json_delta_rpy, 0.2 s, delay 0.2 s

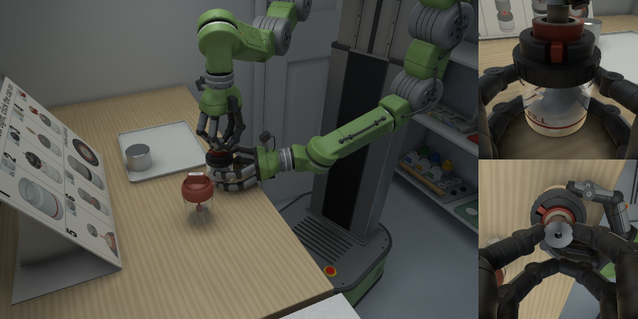R 516 -19 118, 0 0 -100, -100 6 0, 19, tips 19 -17 146, 18 18 146, -18 5 142, -18 -5 142. L 512 -37 30, 75 -64 -14, -65 -76 0, 57, tips 18 35 145, 18 -39 147, -18 -39 147, -18 35 145. Base. Camera 962 533 571, -55 -61 -58, -74 68 -1

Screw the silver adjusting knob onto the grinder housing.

{"right": {"position": {"x": 5.1, "y": -5.2, "z": -0.2}, "rotation": {"roll": 0.0, "pitch": 0.0, "yaw": -23.5}, "grip": 0.04, "middle": {"middle_x": 0.0, "middle_y": 1.1, "middle_z": 1.0}}, "left": {"grip": 0.34}}
